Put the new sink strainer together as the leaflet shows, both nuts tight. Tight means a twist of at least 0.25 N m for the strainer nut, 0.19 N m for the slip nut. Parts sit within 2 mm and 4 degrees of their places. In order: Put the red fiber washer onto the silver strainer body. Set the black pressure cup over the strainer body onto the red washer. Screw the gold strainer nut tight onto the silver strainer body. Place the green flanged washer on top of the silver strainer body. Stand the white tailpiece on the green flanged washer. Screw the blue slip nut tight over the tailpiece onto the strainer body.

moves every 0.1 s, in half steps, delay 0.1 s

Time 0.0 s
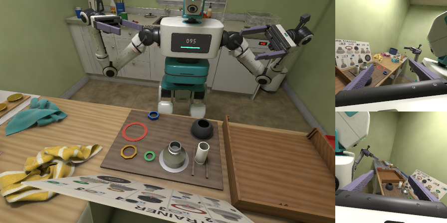C541 R462543427585507448448492415128e411612473 L583549412404507472472457586128e652612464

hold
B503500495
B511500482
B521499465
B531499450
R498502498 L497500496 B537498440
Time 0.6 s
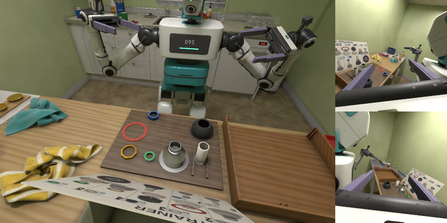C541 R457543427581507442442492419128e410612475 L577549402402507479478457588128e650612453

R498500500 B539498436
L498500500 B538498437
B534498443
B527498455
B518499470
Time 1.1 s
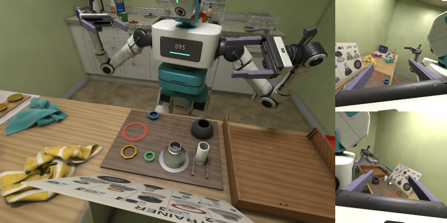C541 R440543426565507424425492434128e406612484 L550549373400507503500457590128e634612406

R502500502 B507500487
R504500499 L504500501
hold
hold
hold
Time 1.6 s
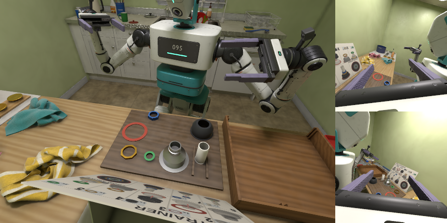C541 R438543426562507422423492437128e405612487 L546549370400507506503457590128e629612396

hold
R496522484
R491546465502500502500
R490562445505502503500
R496568430507504505500
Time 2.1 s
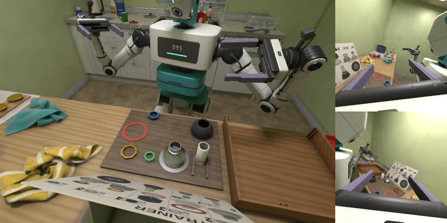C541 R436550421562508422423492437128e408616486 L546549370400507506503457590128e629612396

R503570421509506507500
R509568418511508508500
R513568419516508510500
R517570421520510513500
R523570422524512515500
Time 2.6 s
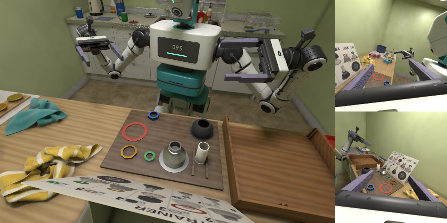C541 R438569399557522421420493440128e413621485 L546549370400507506503457590128e629612396

R525568424527514516500
R528566427529514516500e456452478
R531564433529514516500e456448460
R532562439531516516500e459450441
R535560445530516514500e474458417
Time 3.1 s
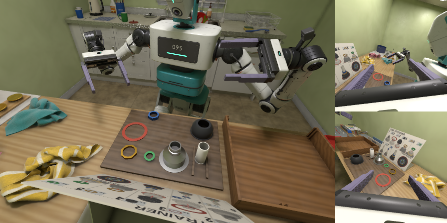C541 R447588379543550425414496448128e403611480 L546549370400507506503457590128e629612396

R537558448530514514500e494472400
R542558452530514512500e514484389
R548558457530514512500
R551556462530514512500
R545546473523512509500
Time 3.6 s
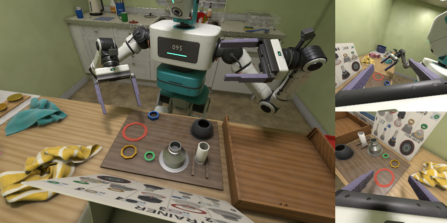C541 R459605365526575439409499459128e403604452 L546549370400507506503457590128e629612396

R536534485517508504500
R521518495508504501500
R510508499
R502502500500500500500
R500500500
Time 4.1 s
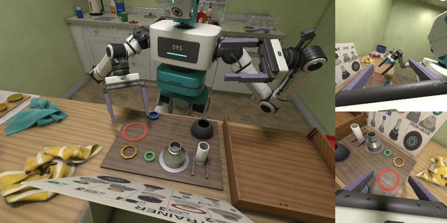C541 R465611362521582446407500464128e409603439 L546549370400507506503457590128e629612396

hold
hold
R503524495
R509548493
R509556493
R509556493500498500500
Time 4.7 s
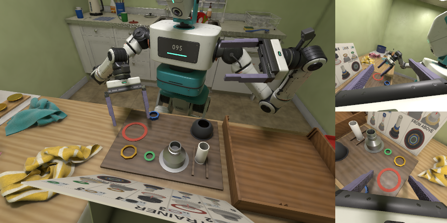C541 R466617361521582446407500464128e410606441 L546549370400507506503457590128e629612396

R505546493
R503532495
R502522498
R502520498
hold
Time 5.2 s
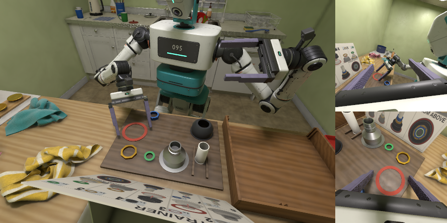C541 R468628360521582447407500464128e411611445 L546549370400507506503457590128e629612396

R500502500
hold
hold
R500504500
R500506500
hold
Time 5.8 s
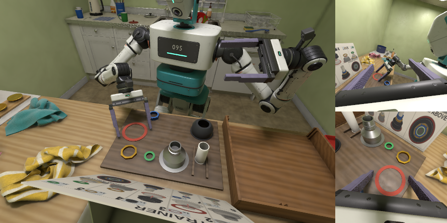C541 R468629359521582446407500464128e411611446 L546549370400507506503457590128e629612396

R500508500
hold
hold
R500504500
R500502500502500502476
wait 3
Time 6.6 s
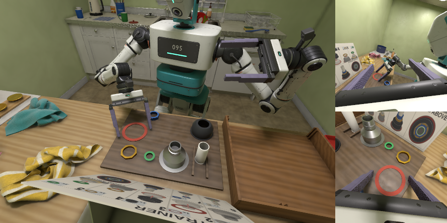C541 R468629359521582447407500464128e411611445 L546549370400507506503457590128e629612396

hold
hold
hold
hold
R504474497502498500490
R509444493502494502500
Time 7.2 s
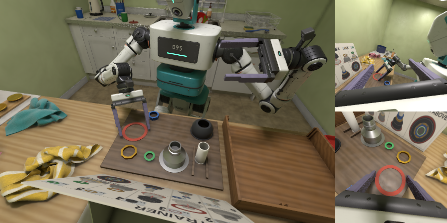C541 R468629359521582447407500464111e411611445 L546549370400507506503457590128e629612396

R526424482504490501500
R542420472506488501500
R555426460505486503500e548450408
R564438453505484503500
R573452447505484503500
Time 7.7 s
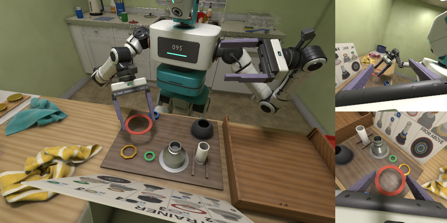C541 R476610353524585453411500455111e418600426 L546549370400507506503457590128e629612396

R577462445505484503500
R580474440505484503500
R580484438502484502500
R580496438502486502500
R577508443502488502500e576470467
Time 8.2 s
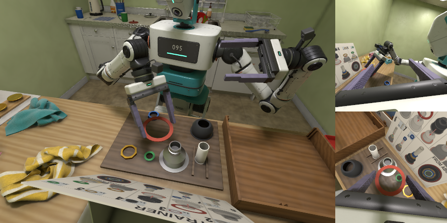C541 R498601337528588462419500441111e436585407 L546549370400507506503457590128e629612396

R557522458500490502500e560488479
R533530473498494502500
R514522484
R505510493
R502504500
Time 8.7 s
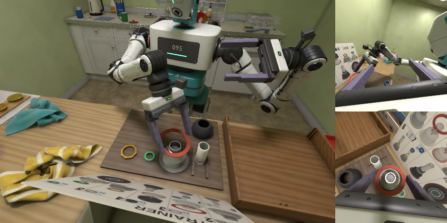C541 R511606327529589466424500435111e450581402 L546549370400507506503457590128e629612396

hold
hold
hold
hold
R505524493505500503500
R510546488509500507500
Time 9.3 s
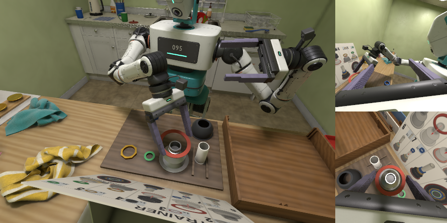C541 R511607327529590466424500435111e450581402 L546549370400507506503457590128e629612396

R509552491507500505500
R502546498
R498536500
R498522500
R499512504
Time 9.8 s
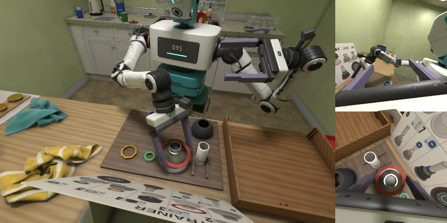C541 R512619325526592470424500435111e453584402 L546549370400507506503457590128e629612396

R497506507
R495502505
R495500505
R497502505498500498500
R498504502495500495500
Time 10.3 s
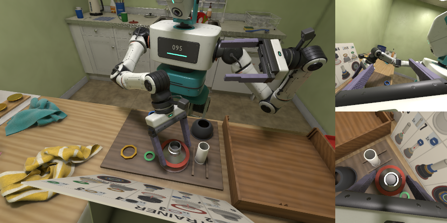C541 R512620327526591469424500435111e451586403 L546549370400507506503457590128e629612396

R500508500493500493500
R500512500491500491500
R500520500491500493500
R500526500493500495500
R502526500495500495500
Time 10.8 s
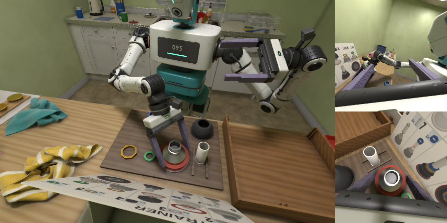C541 R511624327532587462424500435111e446592406 L546549370400507506503457590128e629612396

R500524500495500497500
R498516500
R500508500
hold
hold
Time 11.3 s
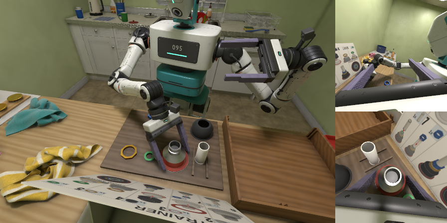C541 R511628327534585460424500435111e444597409 L546549370400507506503457590128e629612396

hold
R500500500500500500513
hold
hold
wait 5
R492480513e493504505
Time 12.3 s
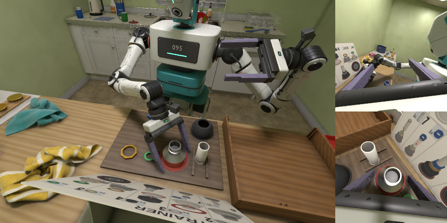C541 R511629327534585460424500435124e444597409 L546549370400507506503457590128e629612396

R484458531500502498500
R482444547
R488436558498502498489
R505436566498504498500
R524444571498504498500
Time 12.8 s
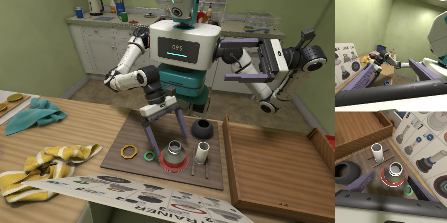C541 R508617336534584458423500436124e438596411 L546549370400507506503457590128e629612396

R543458573498504498500
R557470573499504496500e527506492
R570484567499504496500
R577494560498504498500e540492482
R580504553498504498500e536480481
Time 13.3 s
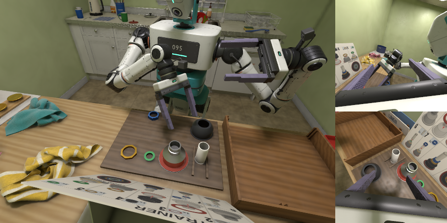C541 R521606356534582455420500440113e442597409 L546549370400507506503457590128e629612396

R577512546e536476481
R561518530500502498500e526480486
R542518512e517490492
R523512503
R510506501
